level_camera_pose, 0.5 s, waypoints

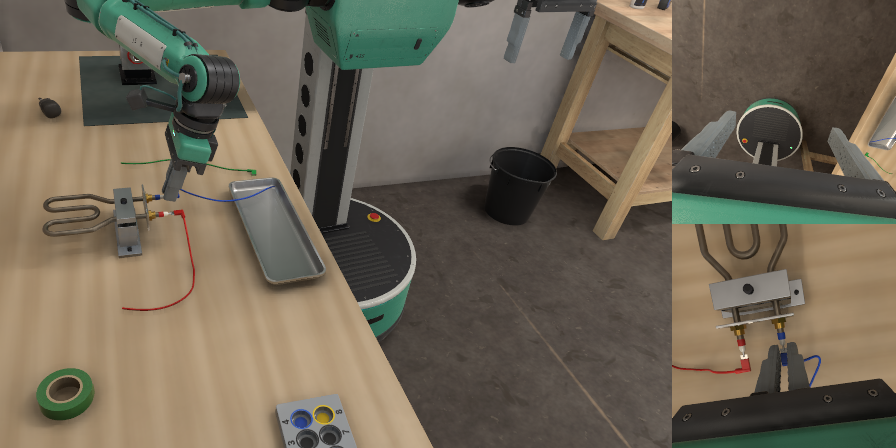R -203 586 812, -29 95 -10, -35 -1 94, 9. L 377 313 925, 0 100 0, -91 0 -41, 110. Camera 648, 8 61 79, 99 -13 0
R449647453471595490465499594009 L594578481500600500409500459110

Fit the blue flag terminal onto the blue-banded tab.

R449647453472595490465499594020
